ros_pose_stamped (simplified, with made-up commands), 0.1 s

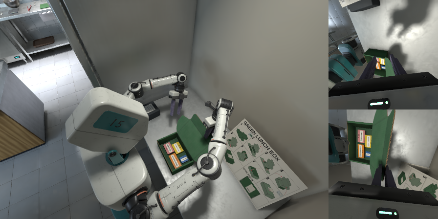R 551 -98 224, -18 2 -98, 97 -16 -18, 11. L 520 181 172, -40 -30 -87, 92 -10 -39, 50. Base. Camera 106 -349 1066, 32 53 -78, 82 -57 -4
right_pose: {position: {x: 0.5506, y: -0.0980, z: 0.2242}, orientation: {x: -0.761, y: -0.643, z: 0.060, w: 0.066}}
right_gripper: {position: 0.0109}
left_pose: {position: {x: 0.5200, y: 0.1809, z: 0.1716}, orientation: {x: -0.697, y: -0.668, z: 0.256, w: 0.032}}
left_gripper: {position: 0.0502}
base: {forward: 0.0000, left: 0.0000, turn_left: 0.000}

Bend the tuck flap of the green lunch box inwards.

right_pose: {position: {x: 0.5420, y: -0.0949, z: 0.2263}, orientation: {x: -0.761, y: -0.643, z: 0.056, w: 0.063}}
right_gripper: {position: 0.0000}
left_pose: {position: {x: 0.5199, y: 0.1809, z: 0.1715}, orientation: {x: -0.697, y: -0.669, z: 0.256, w: 0.032}}
base: {forward: 0.0001, left: 0.0000, turn_left: 0.000}
